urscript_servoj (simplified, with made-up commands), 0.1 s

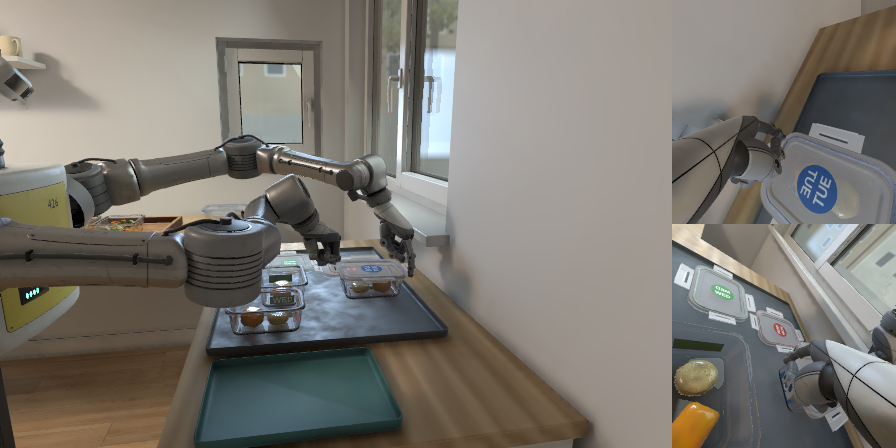R joints 85 17 -72 92 54 -66 43, 635 205 64, 11 -7 -99, 61 79 1, 0, tips 27 85 102, 29 119 131, 5 43 70, -11 40 63. L joints 92 50 -87 73 96 -60 12, 798 237 81, -18 16 -97, -85 47 23, 0, tips 27 -86 102, 31 -116 132, 6 -43 71, -11 -40 64. Torso joints 562. Base. Camera 578 -747 402, 9 97 -22, 100 -9 0
right: servoj([1.4804, 0.2898, -1.2597, 1.6086, 0.9502, -1.1597, 0.7423])
right: rq_move(255)
right: set_thumb([0.027, 0.085, 0.102])
right: set_index([0.029, 0.119, 0.131])
right: set_middle([0.005, 0.043, 0.070])
right: set_ring([-0.011, 0.040, 0.063])
left: servoj([1.5977, 0.8775, -1.5267, 1.2736, 1.6674, -1.0434, 0.2077])
left: rq_move(255)
left: set_thumb([0.027, -0.086, 0.102])
left: set_index([0.031, -0.116, 0.132])
left: set_middle([0.006, -0.043, 0.071])
left: set_ring([-0.011, -0.040, 0.064])
set_torso([0.562])
set_base([0.000, 0.000, 0.0000])

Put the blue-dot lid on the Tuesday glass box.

right: servoj([1.4780, 0.2845, -1.2639, 1.6186, 0.9395, -1.1745, 0.7650])
right: set_thumb([0.027, 0.086, 0.102])
right: set_index([0.027, 0.118, 0.132])
right: set_middle([0.006, 0.043, 0.069])
right: set_ring([-0.010, 0.040, 0.064])
left: servoj([1.5946, 0.8563, -1.5236, 1.2377, 1.6740, -1.0530, 0.1871])
left: set_thumb([0.028, -0.085, 0.102])
left: set_index([0.030, -0.108, 0.134])
left: set_middle([0.006, -0.043, 0.069])
left: set_ring([-0.011, -0.040, 0.063])
set_base([0.000, 0.000, -0.0003])
